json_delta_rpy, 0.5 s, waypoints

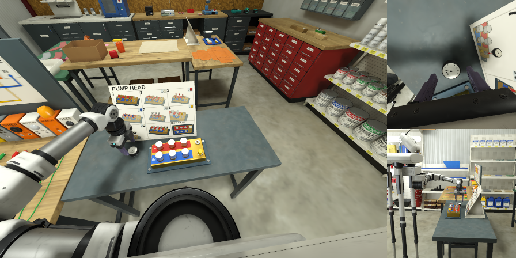R 626 259 72, 0 0 -100, 98 -20 0, 68. Base. Head -7 50. Camera 247 -10 607, 64 -8 -76, -12 -99 0

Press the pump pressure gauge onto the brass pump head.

{"arm": {"position": {"x": -2.4, "y": -3.9, "z": -40.3}}, "base": {"forward": 0.0, "left": -0.1, "turn_left": 0.0}}
